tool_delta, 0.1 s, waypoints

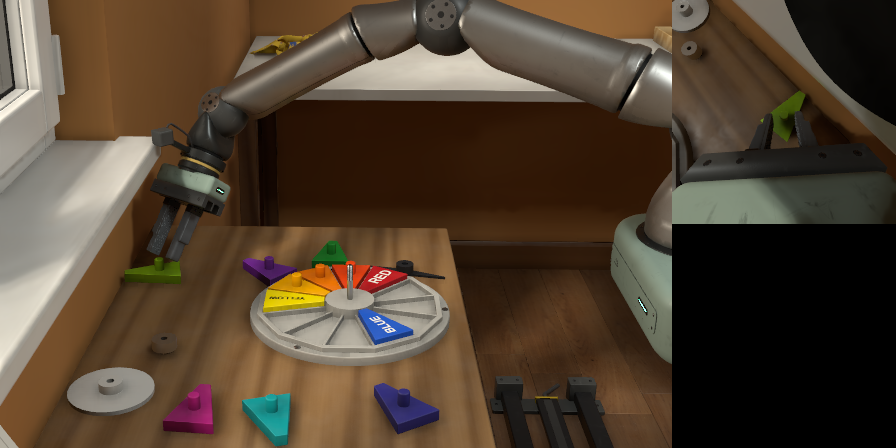R -250 561 1322, -37 81 -46, -78 0 63, 31. Base. Camera 603, 0 37 93, 100 0 0

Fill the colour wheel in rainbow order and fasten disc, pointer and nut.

R499500512500500501500 B500500500
